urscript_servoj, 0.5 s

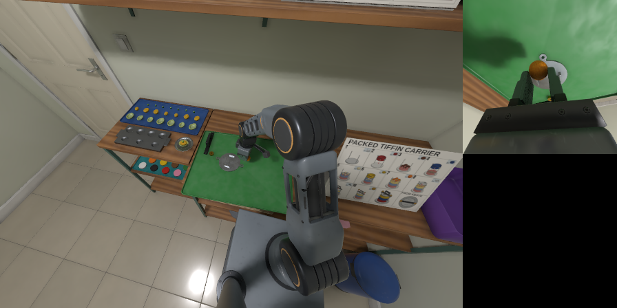R joints -30 33 107 1 39 130, 443 226 106, 0 1 -100, -98 18 0, 29. Torso joints 547. Base. Head 14 55. Camera 9 185 744, 55 14 -82, 25 -97 0
servoj([-0.5286, 0.5841, 1.8740, 0.0134, 0.6757, 2.2696])
rq_move(177)
set_torso([0.547])
set_base([0.000, 0.000, 0.0000])
set_head([0.2528, 0.9680])

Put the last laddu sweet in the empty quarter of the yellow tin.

servoj([-0.2139, 0.5584, 1.7946, -0.0041, 0.7823, 2.0129])
rq_move(185)
set_base([0.000, 0.000, -0.0001])
